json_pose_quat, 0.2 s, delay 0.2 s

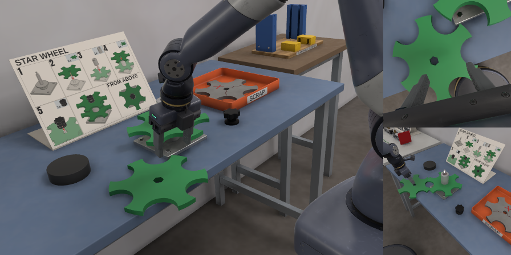R 465 231 107, 27 0 -96, 6 -100 1, 72. Base. Camera -202 621 519, 75 -50 -43, -59 -80 -9
{"arm": {"position": [0.465, 0.231, 0.107], "rotation": [0.002, 0.990, 0.029, 0.136], "gripper": 0.072}, "base": [0.000, 0.000, 0.000]}

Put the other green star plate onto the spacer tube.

{"arm": {"position": [0.404, 0.263, 0.058], "rotation": [0.001, 0.983, 0.010, 0.181]}}
